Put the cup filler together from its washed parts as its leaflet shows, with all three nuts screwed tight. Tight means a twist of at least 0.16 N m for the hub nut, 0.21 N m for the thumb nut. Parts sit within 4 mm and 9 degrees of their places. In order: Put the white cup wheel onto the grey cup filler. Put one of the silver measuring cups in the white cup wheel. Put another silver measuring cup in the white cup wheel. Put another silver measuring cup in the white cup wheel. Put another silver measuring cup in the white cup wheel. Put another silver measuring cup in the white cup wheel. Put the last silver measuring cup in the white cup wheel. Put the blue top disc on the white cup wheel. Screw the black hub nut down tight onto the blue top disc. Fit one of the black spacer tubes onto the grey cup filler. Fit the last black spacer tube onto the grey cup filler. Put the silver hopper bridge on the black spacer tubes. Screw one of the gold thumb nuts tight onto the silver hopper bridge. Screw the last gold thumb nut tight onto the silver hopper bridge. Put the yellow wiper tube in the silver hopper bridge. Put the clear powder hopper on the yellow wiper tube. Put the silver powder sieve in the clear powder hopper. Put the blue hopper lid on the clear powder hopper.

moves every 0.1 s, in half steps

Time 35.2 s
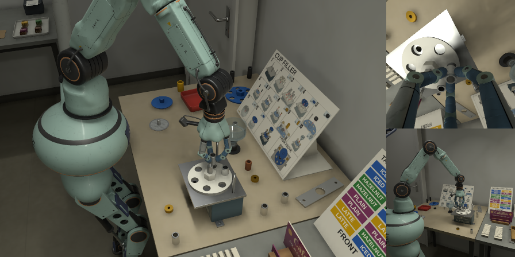C538 R515693461499600499570501571016t500485646i514508646m486508646e465567494

hold
hold
R503506501498500501500
R504514502
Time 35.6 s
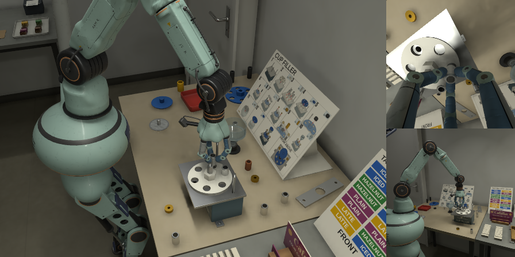C538 R515693461499600499570501571016t500485646i514508646m486508646e465567494

R502512503498500501500
R501508502
R500508500
R500510500
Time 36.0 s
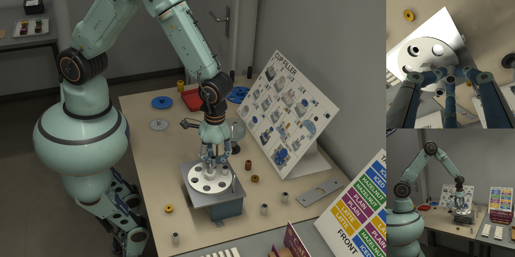C538 R515696461499600498570502571016t500485646i514508646m486508646e467568493

R500514500
R500514500
R500510500
hold
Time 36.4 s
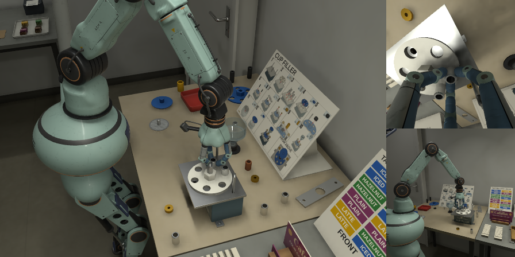C538 R515698461499600498570502571016t500485646i514508646m486508646e468569493

hold
Rt500507497i492495496m509496496
Rt500499500i499500500m501500500
Rt500498500i502501500m498501500
Rt500496500i503502500m497502500
Rt500496500i504502500m496502500
hold
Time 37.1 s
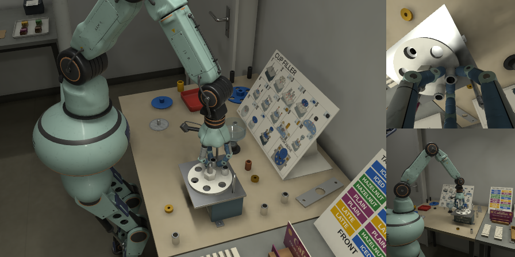C538 R515699461499600498570502571023t500480646i517510646m483510646e468570493

Rt500498500m498501500
hold
Rt500499500
hold
Ri500501500
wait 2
R500482500
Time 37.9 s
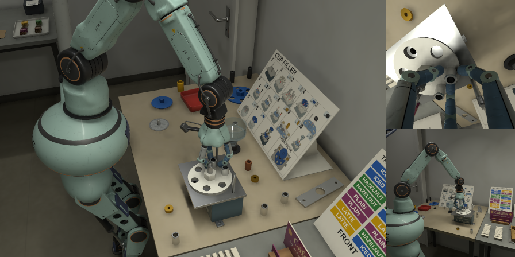C538 R515698461499600498570502571028t500478647i519511646m481511646e468570493

R500460500500502500500
R504438499503510501500
R514430495504518499500
R545450488506524501500
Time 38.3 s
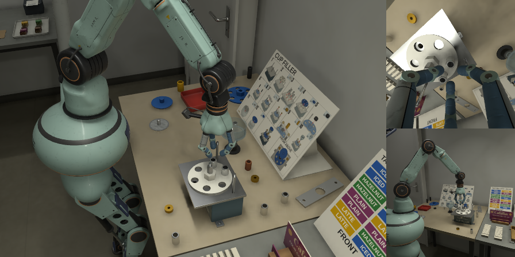C538 R518685460499600500577501564028t500478647i519511646m481511646e463565495

R577482481506530501500
R593518477507532500500
R596540478507532500500t500497500i503501500m497502500
R596548478506530498500
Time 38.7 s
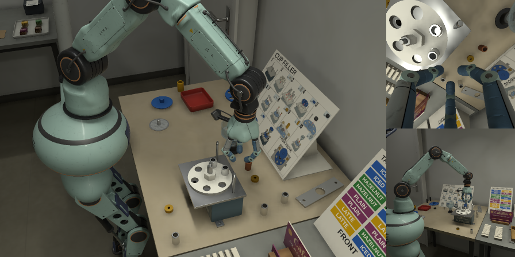C538 R538689456498600505590499544031t500476647i520512646m480511646e474576490

R596550478505530497500t500497500
R593550477507532495500
R593552477507532495500
R591552477507530495500
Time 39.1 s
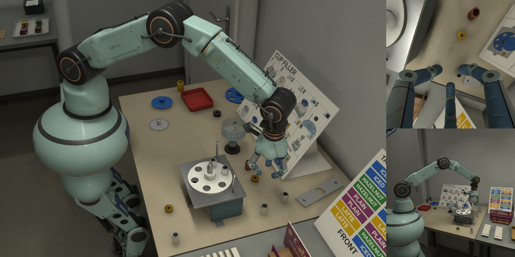C538 R558700451501599510597496522035t500474647i522512646m478513647e487596483

R581550481504528495500
R565552485504526495500
R548552489504520495500
R527546494502512496500
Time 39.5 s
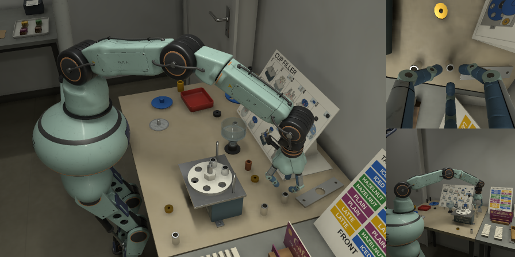C538 R571711448505599513600494505035t500474647i522512646m478513647e495617478

R512536497501506497500
R506520498
hold
hold
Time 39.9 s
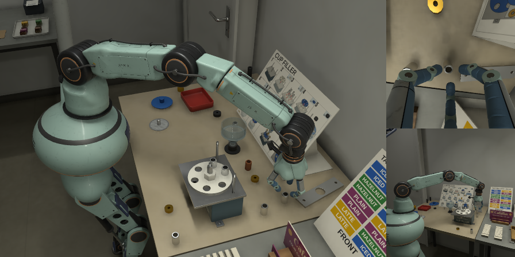C538 R572714448506599513600493504035t500474647i522512646m478513647e496622478

hold
R497520499
R497536499
R497540499
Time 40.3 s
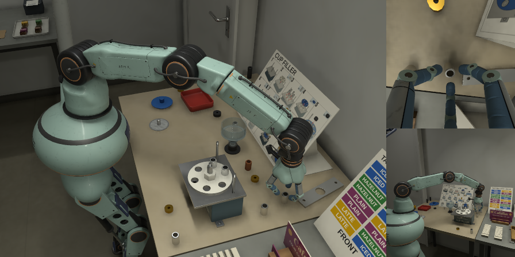C538 R571719448506599513600493504035t500474647i522512646m478513647e496624477

R500532500
R500520500
hold
hold
Rt500506500i495497500m505497500
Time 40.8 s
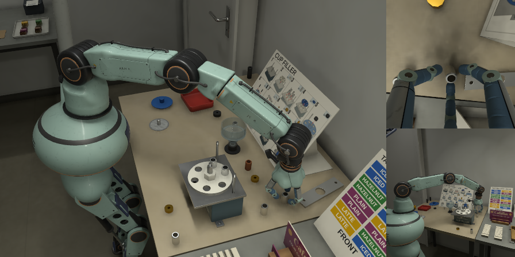C538 R571723448506599513600493504035t500474647i522512646m478513647e496627477

Rt500512500i490494500m510494500
Rt500512500i490494500m510494500
Rt500503499i496498499m504498499
Rt500506496i491495495m509495495
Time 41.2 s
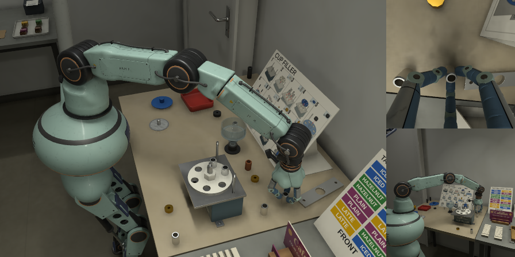C538 R571723448506599513600493504019t500483647i515509648m485509648e496627477

Rt500511494i485492491m515491491
Rt500514493i483491489m517490489
Rt500513494i484491491
hold
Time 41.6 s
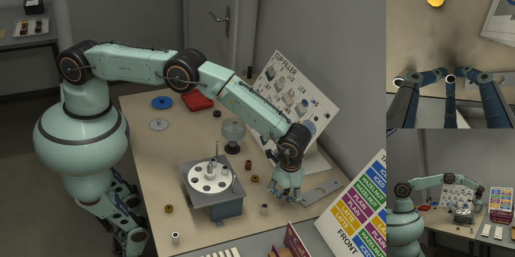C538 R571723448506599513600493504016t500484646i514508645m486508646e496627477

Rm516491491
hold
R500496500
R500482500
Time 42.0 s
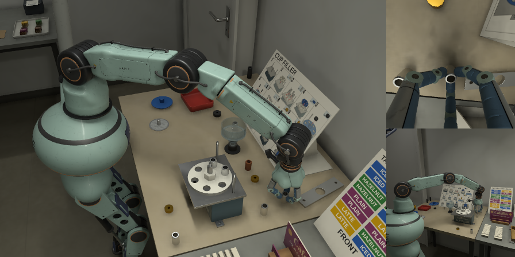C538 R571723448506599513600493504016t500484646i514507646m486508646e496627477

R500464500500502500500
R498442501498504501500
R493424500498506501500
R479412498498506501500
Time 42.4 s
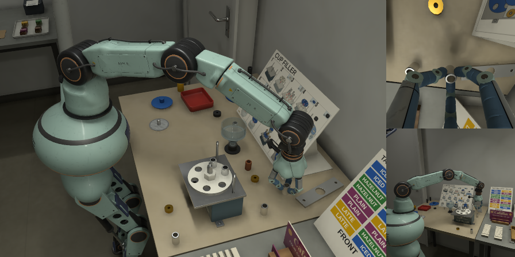C538 R571711448507599512600493501016t500484646i514507646m486508646e495617478

R461410496498506501500
R439420493499506503500
R423432490499508503500i484492491m515490491
R414442488499508503500
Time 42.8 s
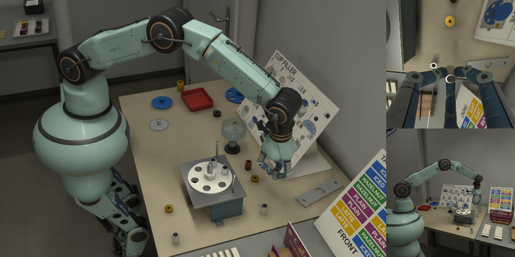C538 R559693446507599510600494496016t500484646i514507646m486508646e486596480

R409444487499508503500
R407446489498508504500
R409446487499506506500
R409450487501506504500
